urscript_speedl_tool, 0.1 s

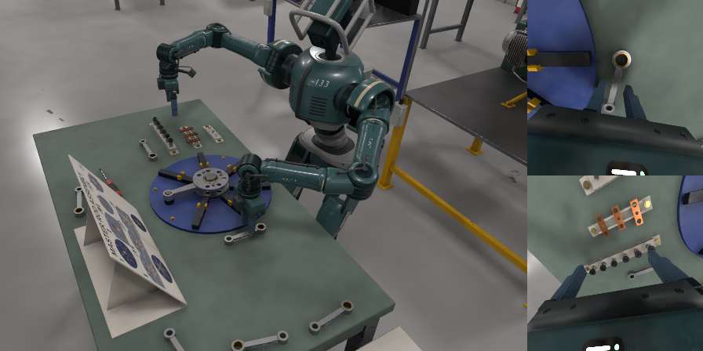R -318 813 1503, 0 100 0, 33 0 -94, 110. L -6 906 955, 0 100 -1, 50 -1 -87, 32. Base. Camera 955, 3 60 80, 100 -4 0

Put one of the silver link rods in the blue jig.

speedl(in_tool([0.000, 0.000, 0.000, 0.00, 0.00, 0.00]), a=5) # right
rq_move(0) # right
speedl(in_tool([-0.007, 0.003, 0.066, 0.00, 0.00, 0.00]), a=5) # left
rq_move(181) # left
set_base([0.000, 0.000, 0.00])
